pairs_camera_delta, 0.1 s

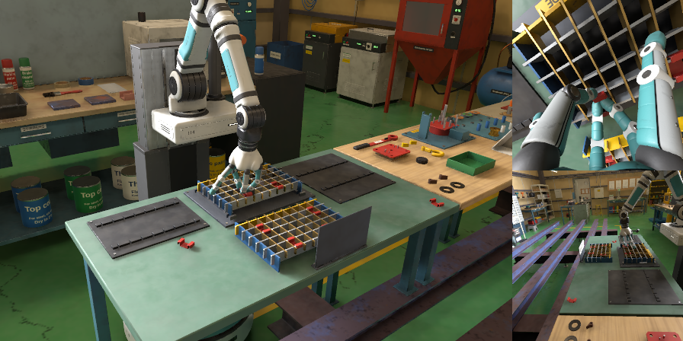R -43 55 1417, -11 85 52, 68 45 -58, 8, tips 0 -14 146, 100 -32 140, 7 10 146, -6 8 146, -98 -32 141. Base. Camera 703, 3 -91 -41

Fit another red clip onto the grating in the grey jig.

position x=+0 y=+3 z=+1 grip=-8 thumb thumb_x=+0 thumb_y=+4 thumb_z=-2 index index_x=+4 index_y=-1 index_z=-3 middle middle_x=-3 middle_y=-3 middle_z=-1 ring ring_x=+2 ring_y=-4 ring_z=-3 little little_x=+0 little_y=+0 little_z=+0 | base forward=+0 left=+0 turn_left=+0.0
